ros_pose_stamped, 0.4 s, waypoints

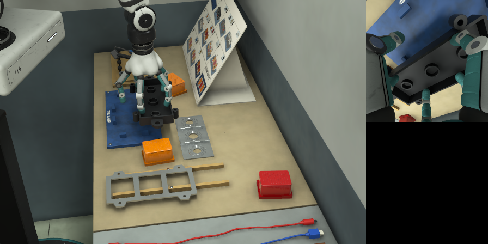R 371 253 100, 0 0 -100, 93 37 0, 120, tips 0 -69 146, 65 -19 147, 41 53 147, -41 53 147, -66 -19 147. Base. Camera 802 -985 901, -21 80 -57, 97 23 -3
pose: {position: {x: 0.3705, y: 0.2533, z: 0.0998}, orientation: {x: 0.562, y: 0.827, z: -0.001, w: 0.002}}
gripper: {position: 0.1199}
thumb: {thumb_x: 0.0000, thumb_y: -0.0694, thumb_z: 0.1465}
index: {index_x: 0.0653, index_y: -0.0188, index_z: 0.1469}
middle: {middle_x: 0.0409, middle_y: 0.0534, middle_z: 0.1469}
ring: {ring_x: -0.0409, ring_y: 0.0534, ring_z: 0.1470}
little: {little_x: -0.0659, little_y: -0.0188, little_z: 0.1472}
base: {forward: 0.0000, left: 0.0000, turn_left: 0.000}

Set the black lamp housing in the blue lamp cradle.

pose: {position: {x: 0.2940, y: 0.2742, z: 0.0757}, orientation: {x: 0.561, y: 0.828, z: -0.002, w: -0.001}}
gripper: {position: 0.1520}
thumb: {thumb_x: 0.0000, thumb_y: -0.0691, thumb_z: 0.1464}
index: {index_x: 0.0733, index_y: -0.0398, index_z: 0.1428}
middle: {middle_x: 0.0459, middle_y: 0.0784, middle_z: 0.1409}
ring: {ring_x: -0.0468, ring_y: 0.0793, ring_z: 0.1411}
little: {little_x: -0.0728, little_y: -0.0399, little_z: 0.1431}
base: {forward: 0.0000, left: -0.0001, turn_left: 0.000}
